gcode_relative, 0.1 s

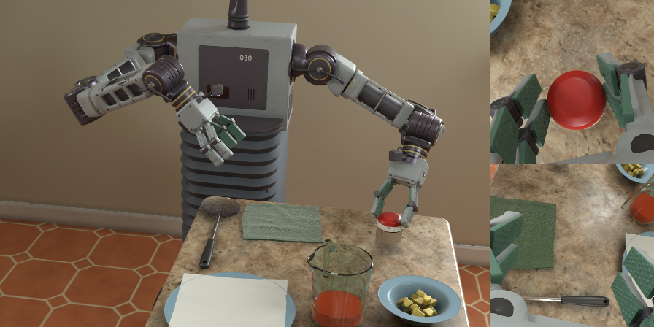R 635 88 243, 8 70 -71, 99 -11 1, 100. L 602 475 93, 61 -28 -75, -40 -92 2, 61. Camera 2172 349 916, -90 -13 -41, -16 99 2

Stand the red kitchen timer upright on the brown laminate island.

T1 G91 G1 X0.0 Y-0.1 Z0.0
T2 G91 G1 X-0.5 Y0.8 Z-6.1 A0.0 B0.0 C0.0 S47.9
